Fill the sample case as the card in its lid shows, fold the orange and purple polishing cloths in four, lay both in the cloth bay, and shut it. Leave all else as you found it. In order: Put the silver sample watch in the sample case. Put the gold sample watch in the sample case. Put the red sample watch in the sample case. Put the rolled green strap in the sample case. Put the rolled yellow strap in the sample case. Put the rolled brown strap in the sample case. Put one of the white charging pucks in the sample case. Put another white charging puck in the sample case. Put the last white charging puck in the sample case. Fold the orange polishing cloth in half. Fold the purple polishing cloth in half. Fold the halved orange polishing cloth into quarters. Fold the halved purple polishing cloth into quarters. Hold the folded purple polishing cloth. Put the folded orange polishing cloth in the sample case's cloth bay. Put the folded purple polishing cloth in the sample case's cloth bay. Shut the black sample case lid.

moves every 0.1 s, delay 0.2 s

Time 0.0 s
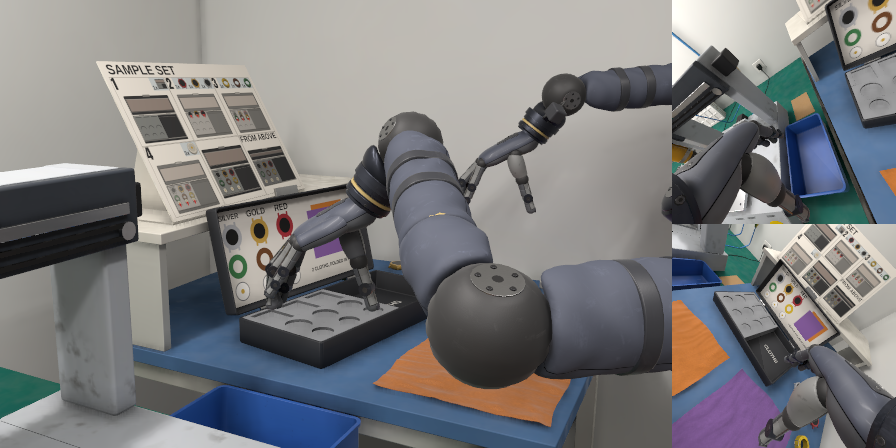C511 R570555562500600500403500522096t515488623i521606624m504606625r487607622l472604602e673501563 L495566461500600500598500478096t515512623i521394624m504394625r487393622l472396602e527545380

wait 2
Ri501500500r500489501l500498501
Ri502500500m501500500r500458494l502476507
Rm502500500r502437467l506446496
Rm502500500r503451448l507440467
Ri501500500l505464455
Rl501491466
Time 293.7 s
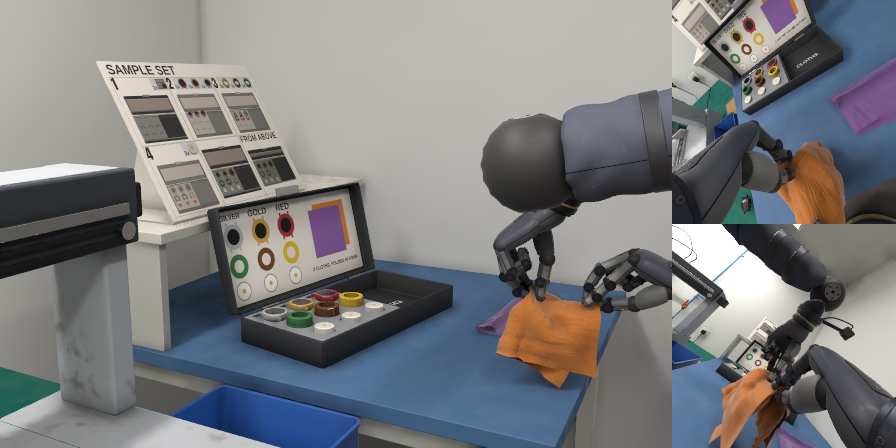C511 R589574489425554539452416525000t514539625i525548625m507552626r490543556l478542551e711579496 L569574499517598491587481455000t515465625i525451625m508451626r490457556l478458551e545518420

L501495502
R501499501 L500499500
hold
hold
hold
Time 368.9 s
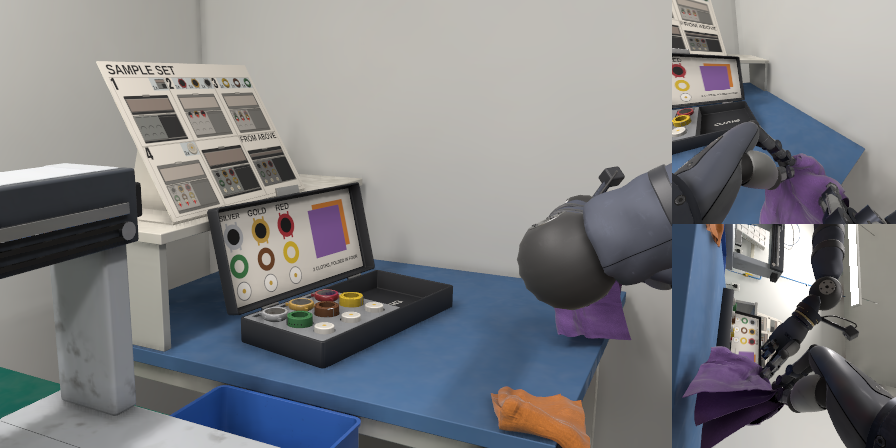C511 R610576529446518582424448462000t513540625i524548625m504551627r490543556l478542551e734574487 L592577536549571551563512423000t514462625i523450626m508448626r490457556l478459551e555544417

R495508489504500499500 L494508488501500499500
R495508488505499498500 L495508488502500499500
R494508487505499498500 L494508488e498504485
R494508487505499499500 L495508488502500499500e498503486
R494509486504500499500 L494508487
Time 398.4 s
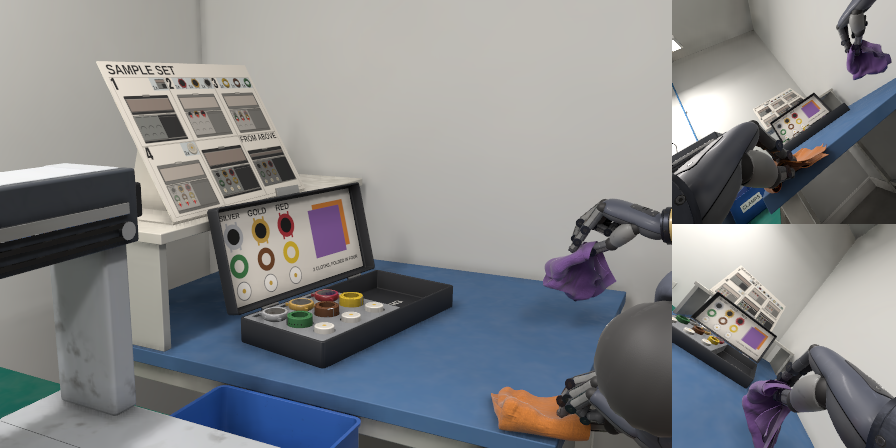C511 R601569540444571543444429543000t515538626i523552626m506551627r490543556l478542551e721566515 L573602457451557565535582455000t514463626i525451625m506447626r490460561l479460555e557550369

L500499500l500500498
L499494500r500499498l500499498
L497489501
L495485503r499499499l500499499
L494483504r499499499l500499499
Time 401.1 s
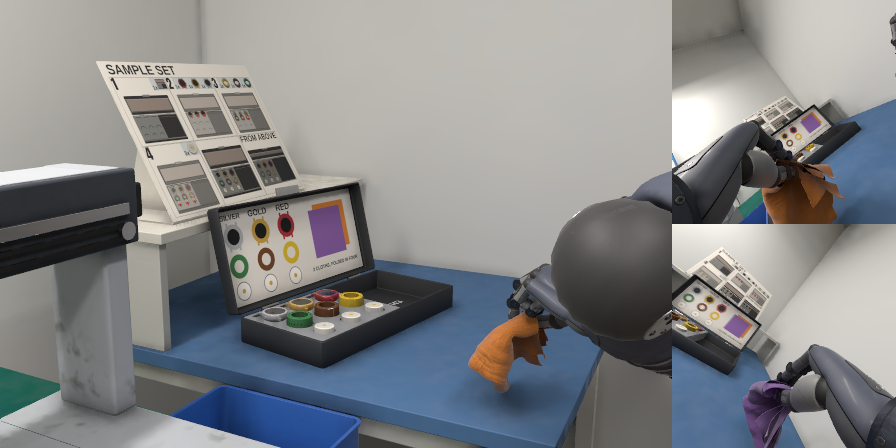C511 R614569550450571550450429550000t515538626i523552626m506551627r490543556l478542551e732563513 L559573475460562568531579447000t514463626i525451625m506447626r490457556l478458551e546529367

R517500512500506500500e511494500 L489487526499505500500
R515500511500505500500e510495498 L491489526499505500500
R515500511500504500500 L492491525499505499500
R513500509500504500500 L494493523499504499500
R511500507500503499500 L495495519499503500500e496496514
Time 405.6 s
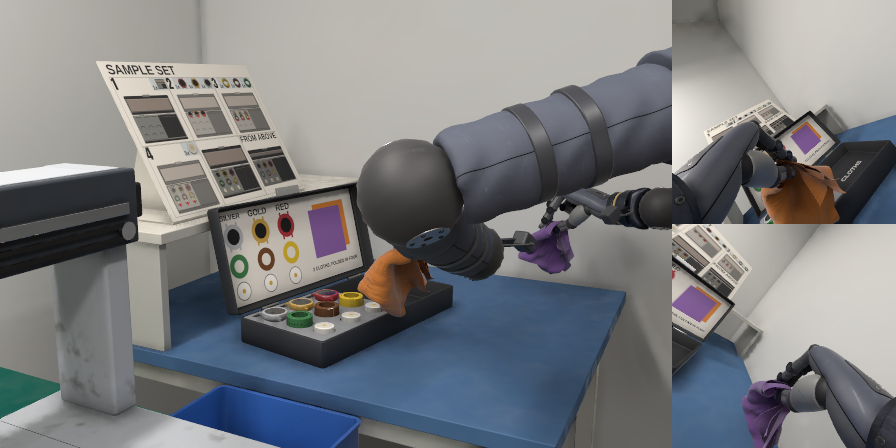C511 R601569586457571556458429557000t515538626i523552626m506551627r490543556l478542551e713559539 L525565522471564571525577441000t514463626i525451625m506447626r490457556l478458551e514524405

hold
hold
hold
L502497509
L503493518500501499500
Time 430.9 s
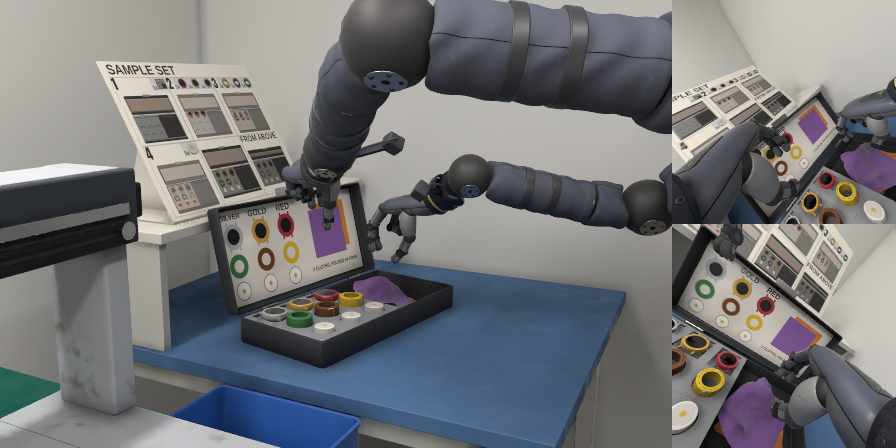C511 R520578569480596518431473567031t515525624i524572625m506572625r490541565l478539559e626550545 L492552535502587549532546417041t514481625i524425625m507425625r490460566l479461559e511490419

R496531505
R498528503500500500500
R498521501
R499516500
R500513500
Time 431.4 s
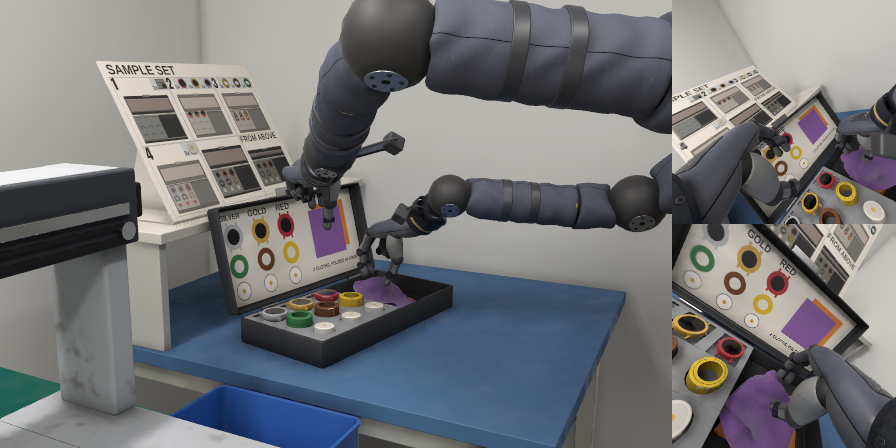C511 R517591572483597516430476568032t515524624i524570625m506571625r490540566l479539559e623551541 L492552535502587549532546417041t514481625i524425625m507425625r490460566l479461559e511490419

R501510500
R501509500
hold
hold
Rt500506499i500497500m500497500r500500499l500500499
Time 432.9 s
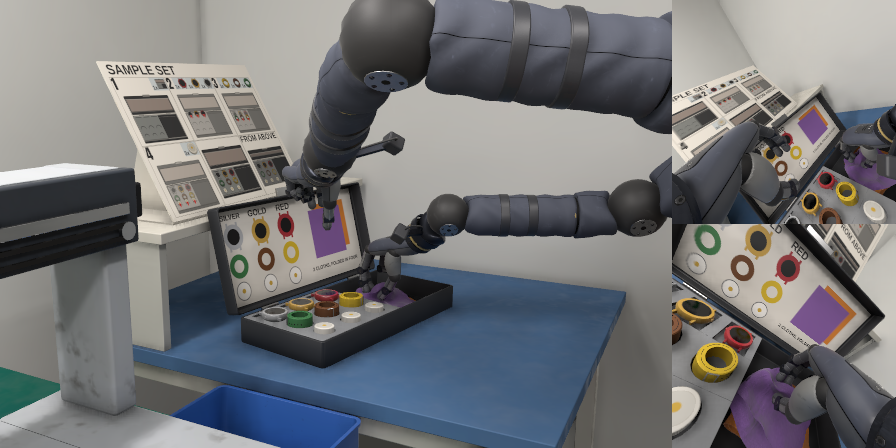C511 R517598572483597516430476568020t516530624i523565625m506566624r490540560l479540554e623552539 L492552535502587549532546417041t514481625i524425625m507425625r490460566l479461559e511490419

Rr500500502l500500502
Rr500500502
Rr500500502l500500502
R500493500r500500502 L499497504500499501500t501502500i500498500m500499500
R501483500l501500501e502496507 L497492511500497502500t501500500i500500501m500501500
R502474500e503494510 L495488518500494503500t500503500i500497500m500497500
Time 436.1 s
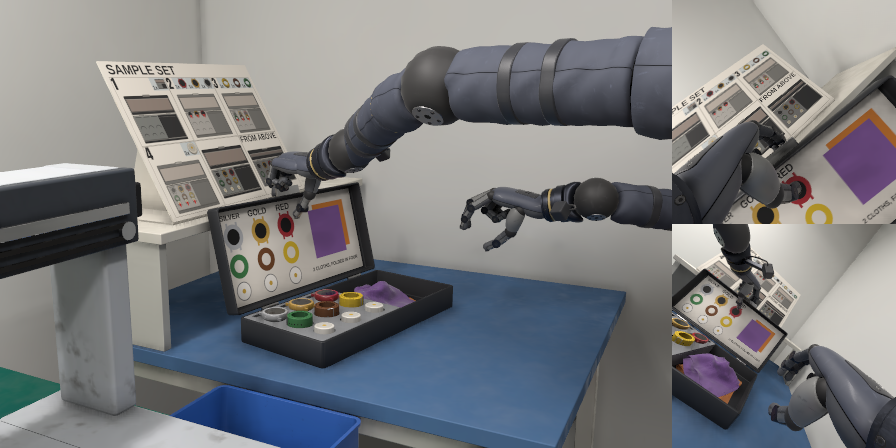C511 R565571576446577535436436542041t515519624i524575626m507575626r490540566l479539559e687559554 L476555578466585541555553436046t515483624i523422625m506421625r490460566l479461559e529501470

L505495495501500501500t500501500i500501500m500500501r500500501l500500501
L508495494502500501500t500495500i500503500m500503500r500500499l500500499
L509495493502500502500t500491499i500505500m500504499r500500497l501500497
L511496492502500502500t501486497i499508499m500507498r500500497
L509496493502500502500t500505501i500501500m500500501r500500502l500500502
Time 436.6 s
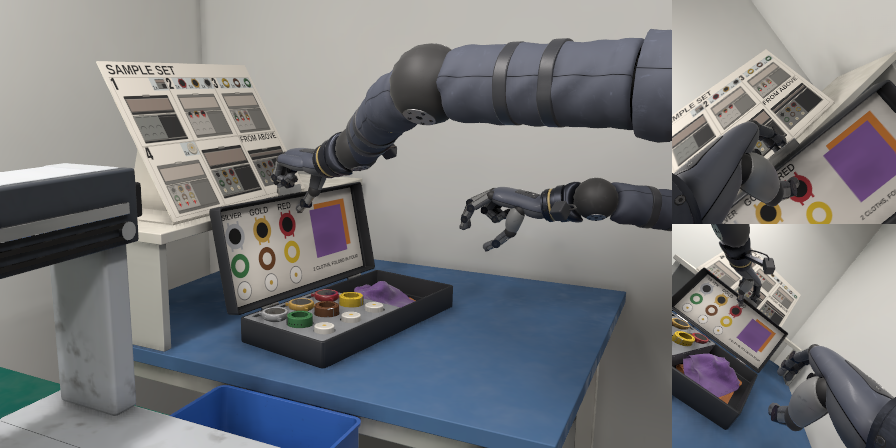C511 R565571576446577535436436542041t515519624i524575626m507575626r490540566l479539559e687559554 L479552575464583542554556437035t515476624i524426625m506426625r490460564l479461558e525500464

Li500498501r500500502l500500503
Li501496501r500500502l500500502
Li501498500r500500501l500500501
Li500500499
L501500500i500501500
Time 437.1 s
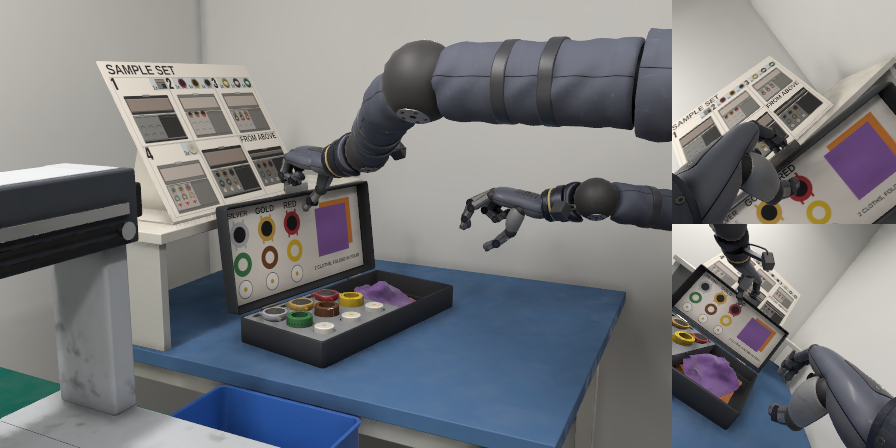C511 R565571576446577535436436542041t515519624i524575626m507575626r490540566l479539559e687559554 L481551573462582543553558438040t515480625i524425626m506426626r490460566l479461559e523500462

hold
Li500501500
L502500499t500497500i500502500m500501500
L506499495502500501500t500498500i500503500m500502500
L511497491503500502500t500499500
L515498487503500503500
L517499486504500503500i500502500
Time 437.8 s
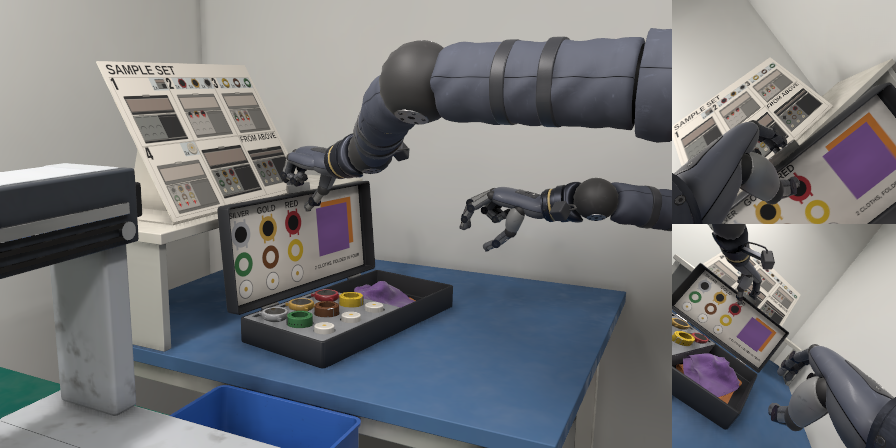C511 R565571576446577535436436542041t515519624i524575626m507575626r490540566l479539559e687559554 L484551572461580545552560439037t515479625i524427626m506427626r490460566l478461560e522500459

L518501485504500503500i500502500e492502485
L518502485504500504500i500502499e493501488
L519504485504500504500
L520506484504500504500i499501499
L519508485504500504500
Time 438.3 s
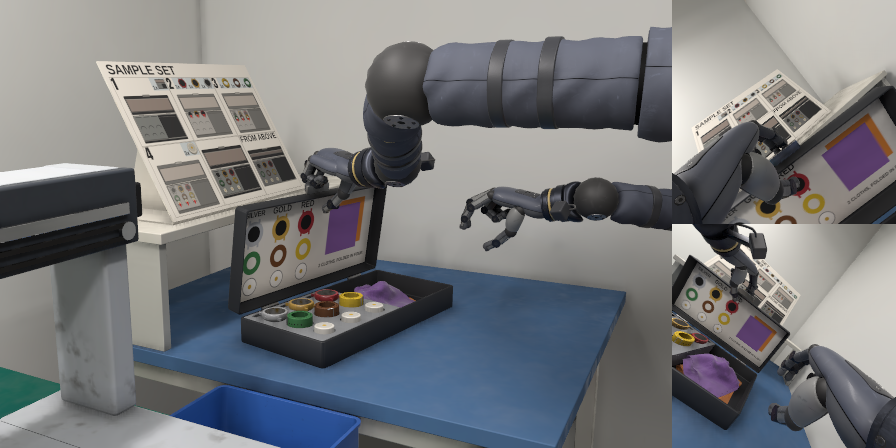C511 R565571576446577535436436542041t515519624i524575626m507575626r490540566l479539559e687559554 L493551564456574551548568444036t515479625i524428625m506428626r490460566l478461560e518502451

L518510485504500503500
L518511486504500503500i500501500e498511493
L517511486504500504500i500499501e499510495
L517511487504501504500e499512494
L516512487504500503500e500511497
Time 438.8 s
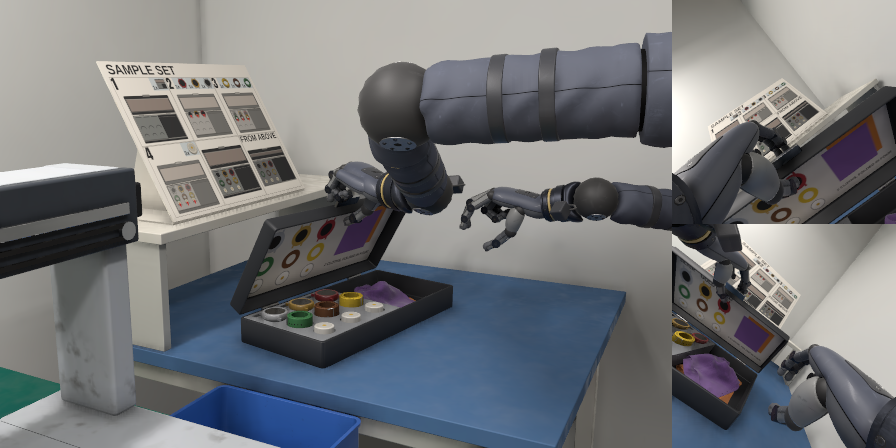C511 R565571576446577535436436542041t515519624i524575626m507575626r490540566l479539559e687559554 L503555556451566556543575450036t515479625i523429625m506428626r490460566l478461560e516507446

L514513489504500503500e501512499
L512513490503500503500
L511513491503500503500
L509512492503500502500
L508510494502500502500t500499499
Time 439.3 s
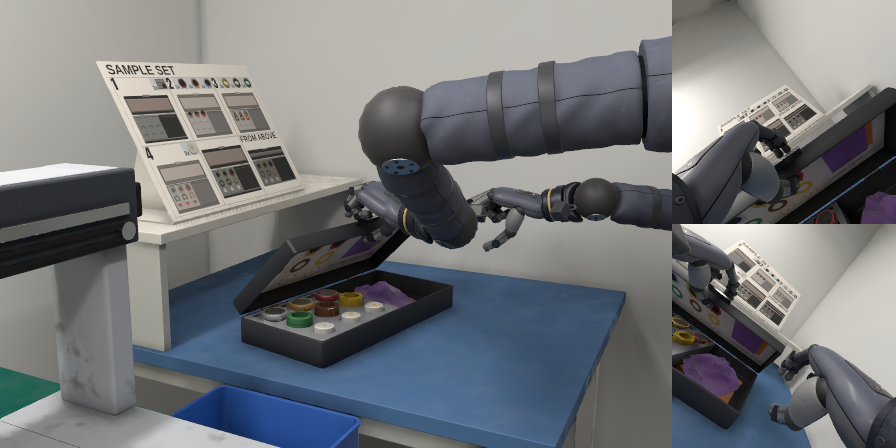C511 R565571576446577535436436542041t515519624i524575626m507575626r490540566l479539559e687559554 L510562550447559561539580455037t515479625i523428626m506428626r490460566l478461560e516514445

L506508496502500502500
L504504498
L501501499
hold
Lt500498500
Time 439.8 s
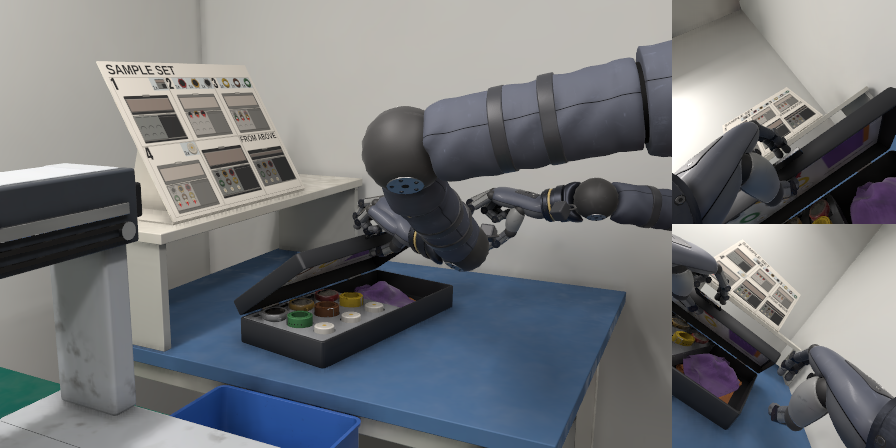C511 R565571576446577535436436542041t515519624i524575626m507575626r490540566l479539559e687559554 L512565548446556563537583457037t515480624i523428626m506428626r490460566l478461560e517518445

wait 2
L504504499t500499500i501499500m500499500
L508509498t499500500i501498500m500498500
L510514496t500501500e504508505
L509516495t500502500i500498500m500497500e504508505
L507517495m500498500
L507518495t501501500i500498500
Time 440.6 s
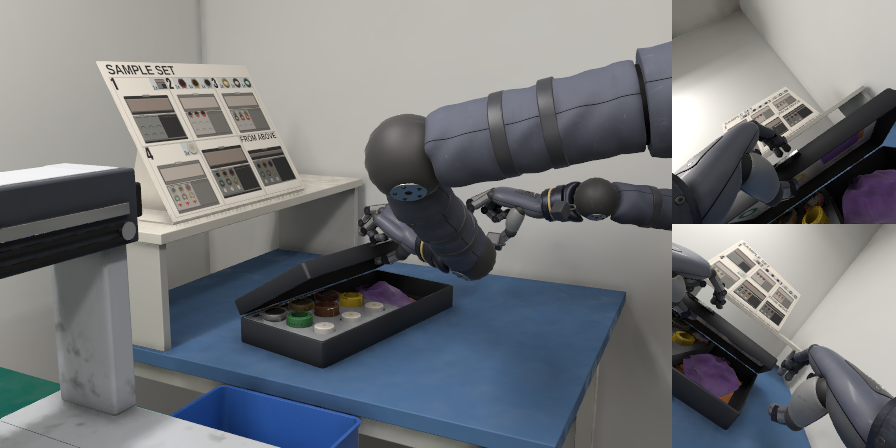C511 R565571576446577535436436542041t515519624i524575626m507575626r490540566l479539559e687559554 L515570547446556563537583458041t514481624i524426626m506425626r490460566l478461560e518521446

L507518495
L506516495
L505515496
L504514497t501499500e504508503
L504512497e504506504
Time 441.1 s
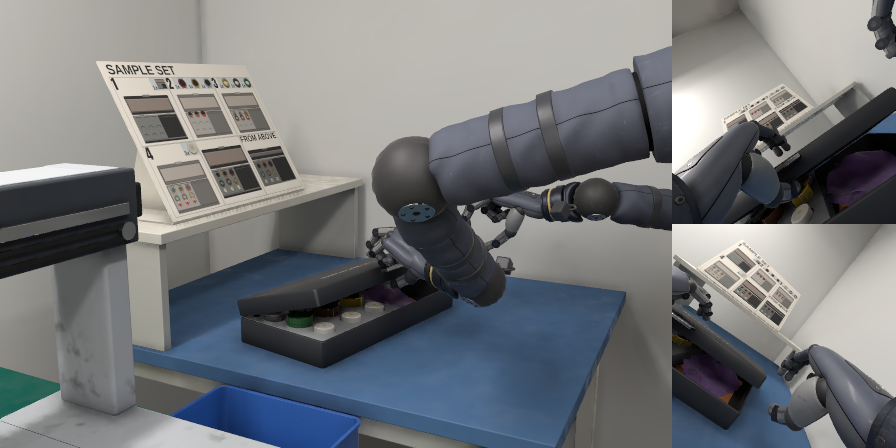C511 R565571576446577535436436542041t515519624i524575626m507575626r490540566l479539559e687559554 L519580544446556563537583457045t515483624i524424626m506424626r490460566l478461560e520528446

L504510497
L503509497t501498500
L502507498
L502503498t500498500
L503502498
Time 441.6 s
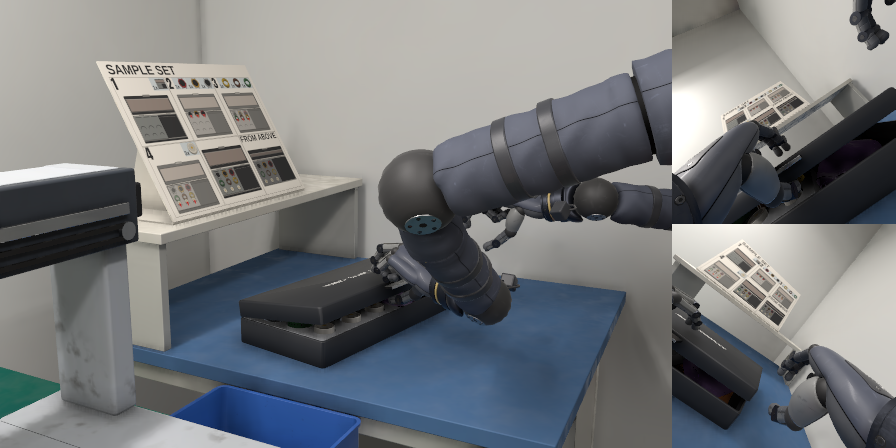C511 R565571576446577535436436542041t515519624i524575626m507575626r490540566l479539559e687559554 L520585543446556563537583457044t516483624i524424626m506424626r490460566l478461560e522531447

L503501497
L504501497t500498500
L503500497
L503500498t499498500
L503500498
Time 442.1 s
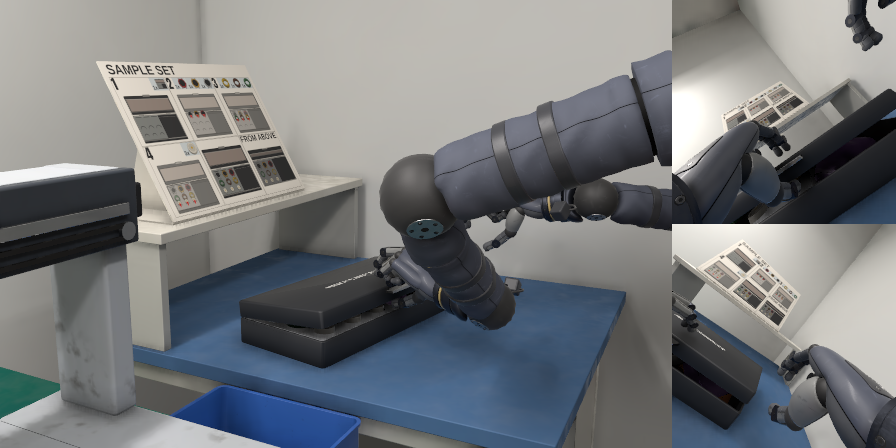C511 R565571576446577535436436542041t515519624i524575626m507575626r490540566l479539559e687559554 L522586542446556563537583457044t516483625i524424626m506424626r490460566l478461560e522532447

L503501498
L503501498
L503502497
L503503497
L503504497t500500499
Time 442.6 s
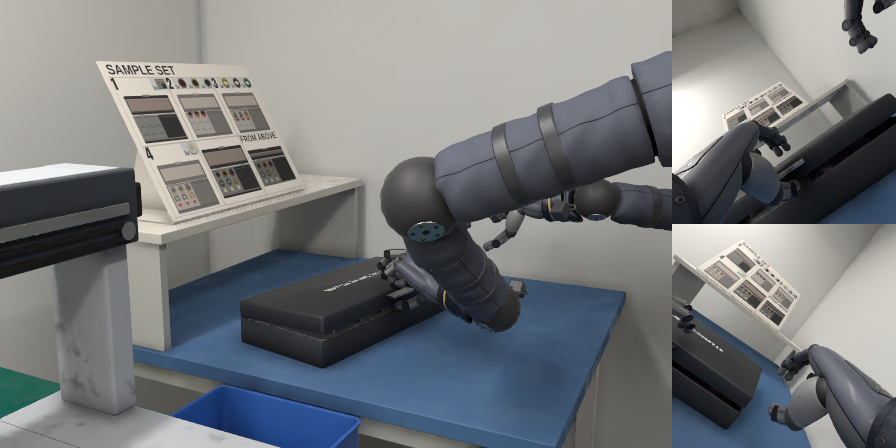C511 R565571576446577535436436542041t515519624i524575626m507575626r490540566l479539559e687559554 L523587541446556563537583457043t515482625i524424626m506424626r490460566l478461560e522532446

L503505498t500501500
L503505498e502502503
L502504498
hold
hold
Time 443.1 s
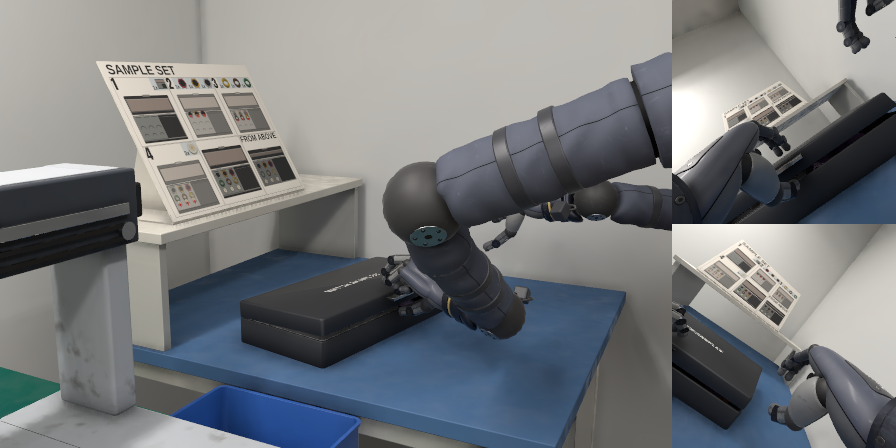C511 R565571576446577535436436542041t515519624i524575626m507575626r490540566l479539559e687559554 L525589540446556563537583457044t515482624i524424626m506424626r490460566l478461560e523533447

hold
L498497498495500496500
L497494496490500492500
L497492497488500489500
L498494499488500489500e490478495
L498495501488500489500e492477499
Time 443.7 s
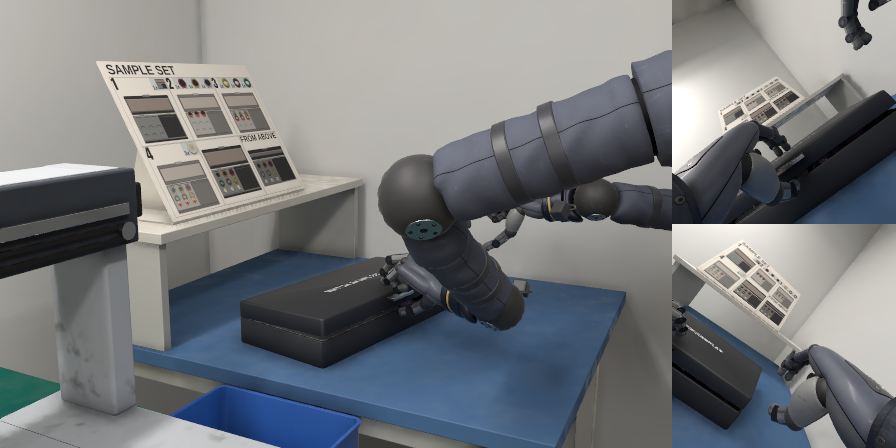C511 R565571576446577535436436542041t515519624i524575626m507575626r490540566l479539559e687559554 L524588538451566557543575450044t515482625i524424626m506424626r490460566l478461560e520528444

L499495502487500489500
L500496501489500490500
L500498500491500492500
R500500499 L499500500493500494500
L499501501495500496500
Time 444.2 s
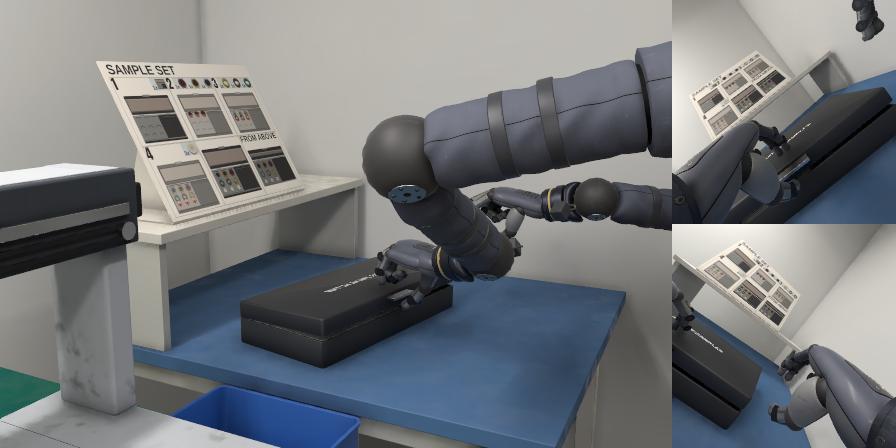C511 R565571576446577535436436542041t515519624i524575626m507575626r490540566l479539559e687559554 L524587538465584541555554436044t515482625i524424626m506424626r490460566l478461560e517519443

L499503500
L500504500
L500504500
L500504500
L500505500
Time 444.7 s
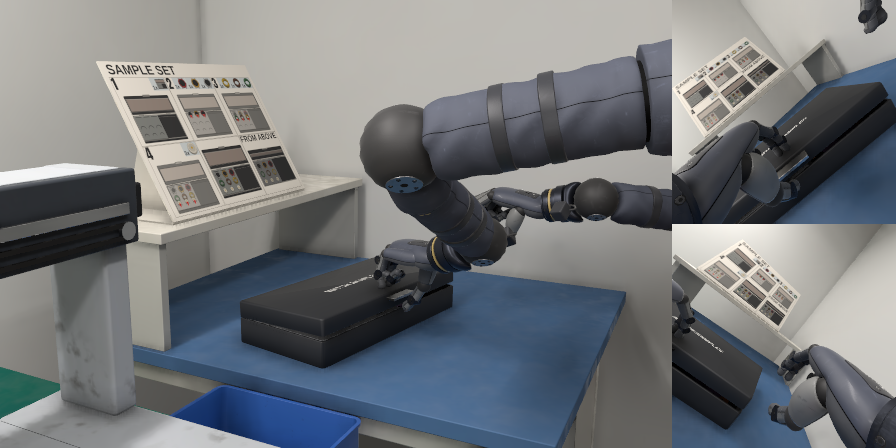C511 R565571576446577535436436542041t515519624i524575626m507575626r490540566l479539559e687559554 L524588538469588536558547433044t515482625i524424626m506424625r490460566l478461560e516518443

L500506500
L500506500
L500507500
hold
hold
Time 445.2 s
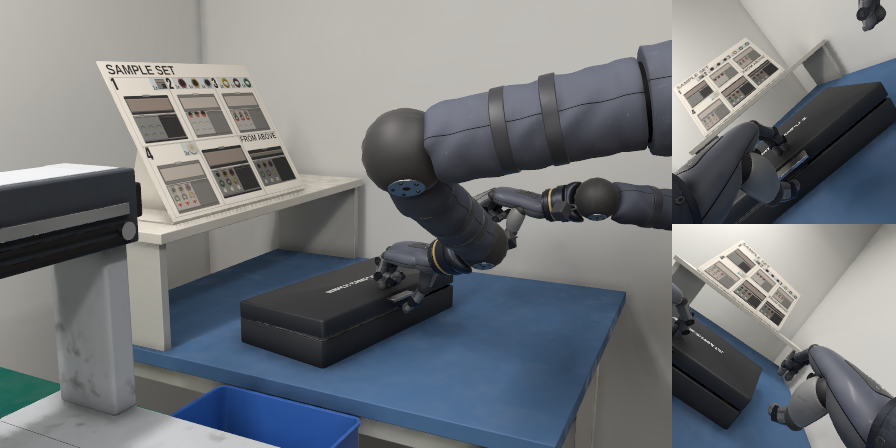C511 R565571576446577535436436542041t515519624i524575626m507575626r490540566l479539559e687559554 L524588538469588536557548434044t515482625i524424626m506423625r490460566l478461560e517519443

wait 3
L500507500
L500508500
L499509500e501500503
L499509500
L499508500
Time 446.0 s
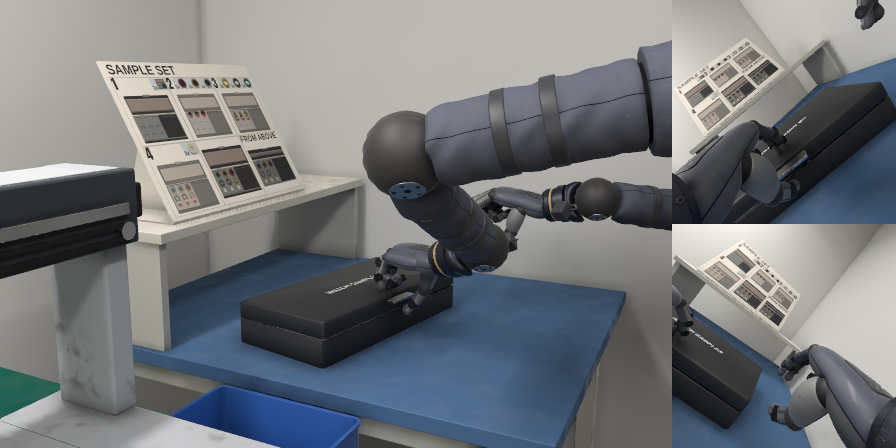C511 R565571575446577535436436542041t515519624i524575626m507575626r490540566l479539559e687559554 L524589538468588536557548434044t515482625i524424626m506423625r490460566l478461560e517519444

hold
Lm501501502
L499507501m501502502
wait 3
L500505500
L500501500
L500496500m500501501
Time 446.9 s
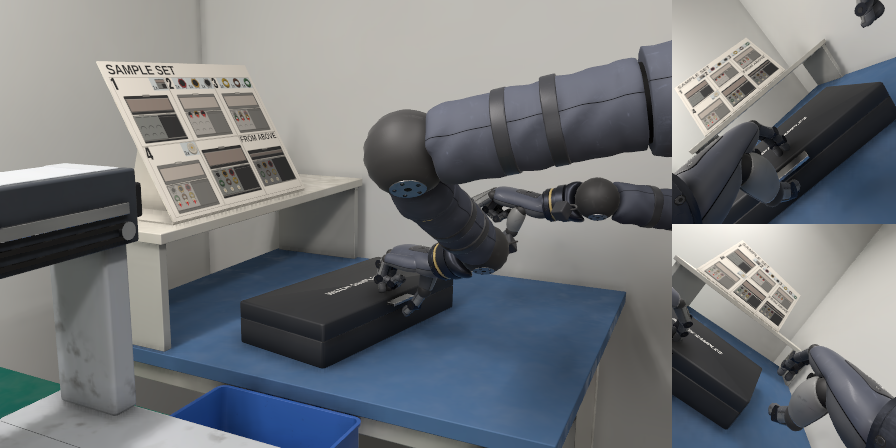C511 R565571575446577535436436542041t515519624i524575626m507575626r490540566l479539559e687559554 L524589538468587537557549434044t515483625i524424626m507424626r490460566l479461560e517519444

L501491500
L503485498
L504483496m499499499e497488498
L503489497
hold
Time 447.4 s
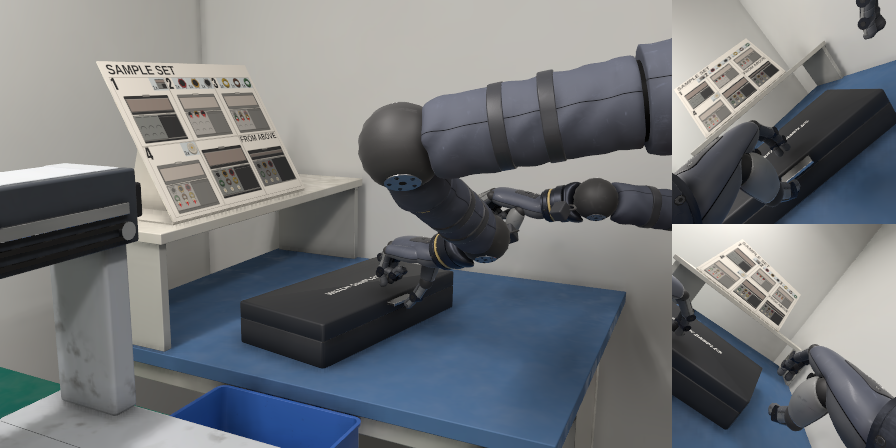C511 R565571576446577535436436542041t515519624i524575626m507575626r490540566l479539559e687559554 L525584537469588536558547433044t515483625i524424626m507425626r490460566l478461560e516516443

hold
hold
R502499499500501500500t500498500i500502500m500502500 L500495499501501500500t500502500i500499500m500498500
R504498499500502501500t500496500i500504500m500504500 L500490498501502501500t500504500i500497500m500496500
R505497499501502501500t500496500i500504500m500504500 L500487496501502501500i500496500
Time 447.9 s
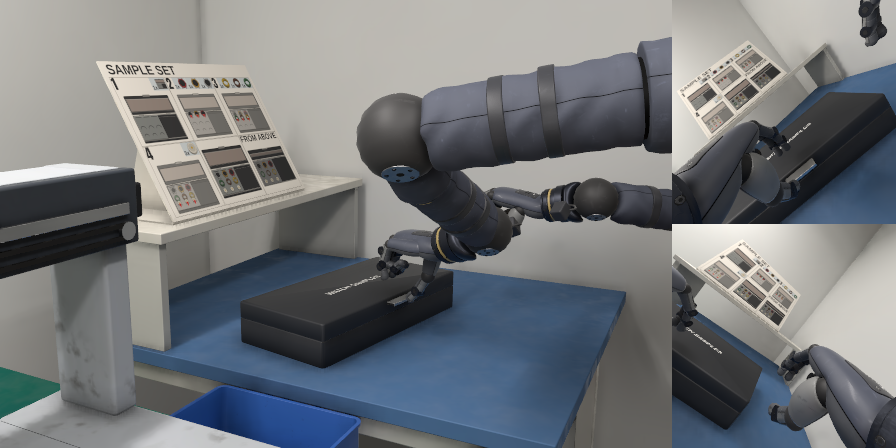C511 R565571576447577535436436542042t515518624i524575626m507575626r490540566l479539559e687559554 L525583537469588536557547433045t515483625i524423626m506423626r490460566l479461560e515514442

R506498499501502501500t500497500i500503500m500503500 L500487495502502501500t500503500
R506497499501502501500t500496500i500504500m500504500 L499486495502502502500t501504500i500496500m500497500
R507497498501502501500 L499485494502502502500m500497500
R507497498501503501500t500494500i500505500m500506500 L499485493502503502500t500505500i500495500m500495500e496490489
R508497498500503501500t500497500i500503500m500503500 L499486491502504502500e496491486
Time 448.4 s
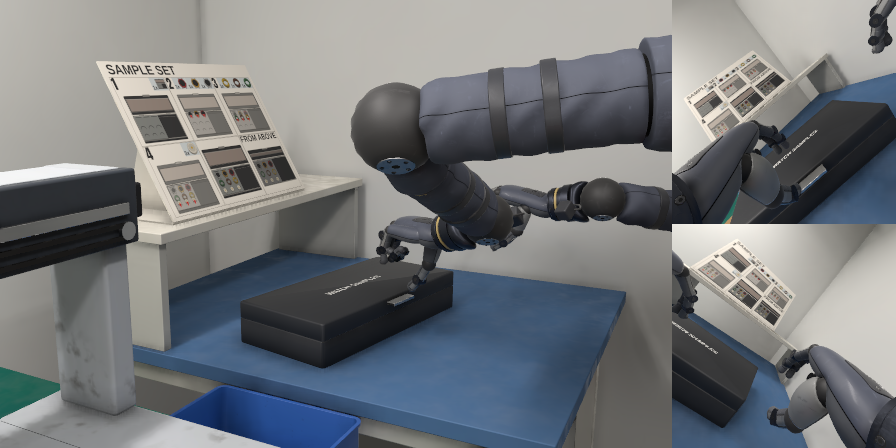C511 R568569575446575538439434543054t515512624i524582626m507581626r490540566l479539559e689560552 L525575535468586540553551433056t515489625i524418626m506418626r490460566l478461560e513511437

R507496498500503501500t501494500i500506500m500506500 L499487490503504502500t500506500i500494500m500494500e496491485
R508496499501503500500t501497500i500503500m500503500 L499488489503504501500t500504500i500497500m500496500e496493482
R508496498501503501500t500493500i500507500m500507500 L499488488503504501500t500506500i500494500m500494500
R508496498501503501500t500496500i500503500m500503500e504500498 L498488486503504502500
R508497498501504501500t500492500i500507500m500507500e504500498 L498490485502504502500t500507500i499494500m500494500
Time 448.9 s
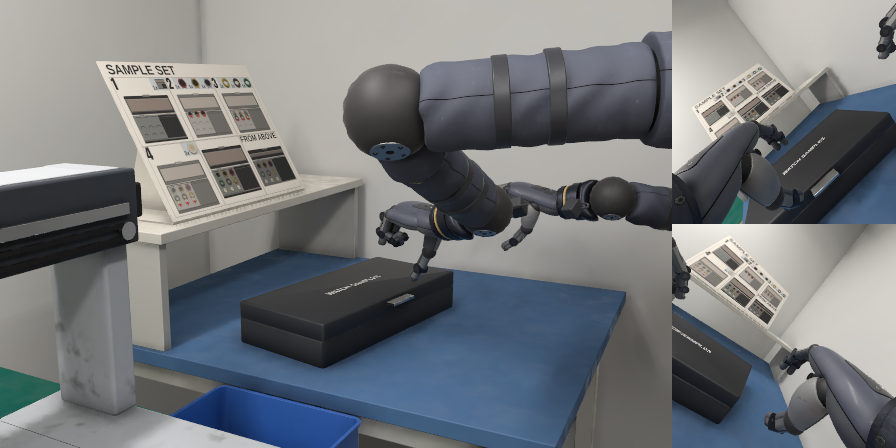C511 R572567574448574542442433546068t515505624i524589626m507589626r490540566l479539559e692561550 L524568529469583546547556432070t515496625i524410626m506410626r490460566l479461560e511507429

R507496498501503501500t500496500i500504500m500504500e504501497 L498490484502504501500
R507497498501503501500t500493500i500507500m500507500e504502496 L497490484503504501500t500506500i500494500m500494500
R507496498501503501500t500496500i500504500e503502496 L497491483503504502500t500505500i500495500m500495500
R507497498500503501500t500494500i500506500m499506500 L498493483502504501500t500505500i500495500m500494500
R507497498500503501500t500496500 L498494483502504501500t500504499i500496499m500495499
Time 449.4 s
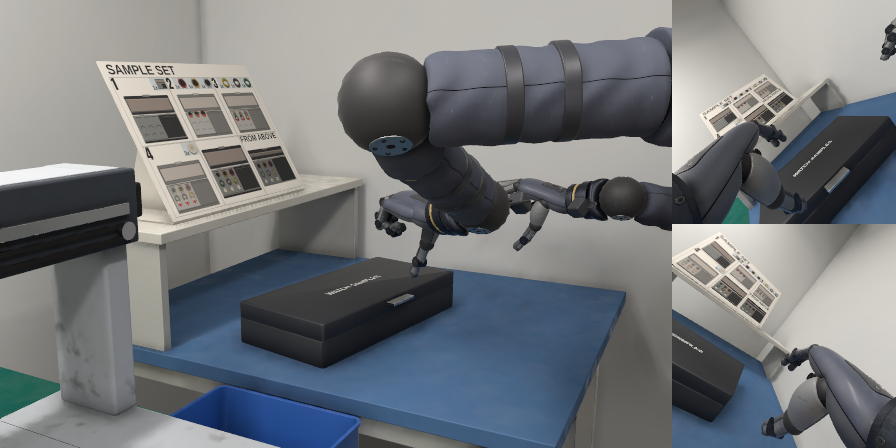C511 R576565574449572547446431548088t515496624i524598626m507598626r490540566l479539559e694562548 L523562521470580553540561431090t515506625i524401626m506402626r490460566l478461560e510505416

R506497499501503501500t500495499i500504499m500505499 L497495484502503501500t500503499i500497499m500496499
R506497499t500496499i500503499m500505500 L498496484502503501500t500504499i500496499m500495500
R505497499501502500500i500503499m500504500 L498497485502503501500m500497500
R504498499 L498498487501502501500
R502499499500501500500 L499499493
